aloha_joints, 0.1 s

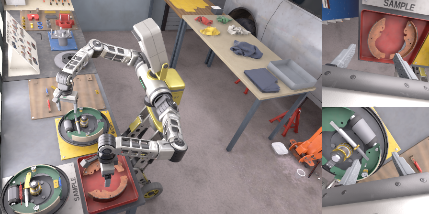R joints 109 7 -108 65 -66 83 -12, 520 -14 153, 1 2 -100, 91 -42 0, 75. L joints 126 72 -112 86 -80 103 9, 421 453 206, 0 0 -100, -7 -100 0, 90. Torso joints 363. Base. Camera 572 998 1165, -38 -62 -68, -91 36 18
[2.198, 1.250, -1.963, 1.502, -1.397, 1.793, 0.165, 0.82, 1.904, 0.123, -1.887, 1.132, -1.146, 1.453, -0.201, 0.68, 0.363, 0.000, 0.000, 0.000]

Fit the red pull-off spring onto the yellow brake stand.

[2.198, 1.250, -1.963, 1.503, -1.397, 1.794, 0.166, 0.82, 1.890, 0.216, -1.929, 1.143, -1.164, 1.419, -0.064, 0.68, 0.363, 0.000, 0.000, 0.000]
